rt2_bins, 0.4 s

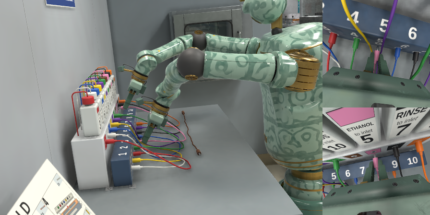R 711 -129 143, 50 7 -86, 14 -99 0, 12. L 614 37 46, 50 7 -86, 14 -99 0, 12. Base. Camera 375 1320 504, 12 -96 -25, -99 -10 -9

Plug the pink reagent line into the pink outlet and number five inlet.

0 136 129 128 129 129 131 254 137 129 128 127 130 126 255 128 128 128
